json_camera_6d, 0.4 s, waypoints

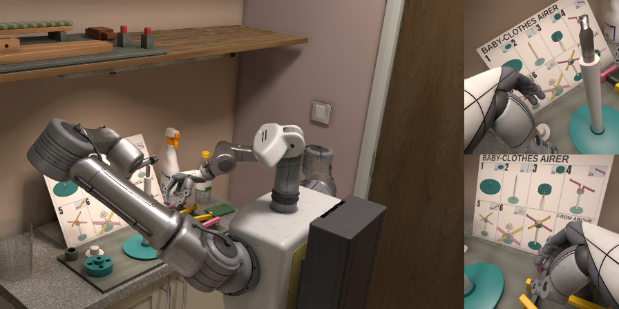R -204 166 1801, -42 90 -12, -80 -30 52, 21, tips 16 34 132, 25 70 134, 6 72 134, -11 43 70. L -328 148 1571, 6 88 47, 67 32 -67, 76, tips 11 -5 134, 26 -98 135, 7 -97 135, -11 -43 71. Base. Camera 922, 8 -93 -36
{"right": {"position": [-0.204, 0.166, 1.801], "rotation": [-0.428, -0.313, -0.848, -0.802, -0.301, 0.516], "gripper": 0.021, "thumb": [0.016, 0.034, 0.132], "index": [0.025, 0.070, 0.134], "middle": [0.006, 0.072, 0.134], "ring": [-0.011, 0.043, 0.070]}, "left": {"position": [-0.328, 0.148, 1.571], "rotation": [0.739, -0.357, 0.572, 0.672, 0.315, -0.670], "gripper": 0.076, "thumb": [0.011, -0.005, 0.134], "index": [0.026, -0.098, 0.135], "middle": [0.007, -0.097, 0.135], "ring": [-0.011, -0.043, 0.071]}, "base": [0.000, 0.000, 0.000]}

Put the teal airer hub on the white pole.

{"right": {"position": [-0.240, 0.164, 1.857], "rotation": [-0.506, -0.264, -0.821, -0.745, -0.347, 0.570], "gripper": 0.034, "thumb": [0.015, 0.026, 0.134], "index": [0.026, 0.075, 0.135], "middle": [0.006, 0.076, 0.136], "ring": [-0.011, 0.043, 0.072]}, "left": {"position": [-0.375, 0.240, 1.545], "rotation": [0.512, -0.642, 0.570, 0.844, 0.253, -0.473], "gripper": 0.100, "thumb": [0.009, 0.006, 0.134], "index": [0.026, -0.109, 0.135], "middle": [0.007, -0.109, 0.135], "ring": [-0.011, -0.044, 0.071]}, "base": [0.000, 0.000, 0.000]}
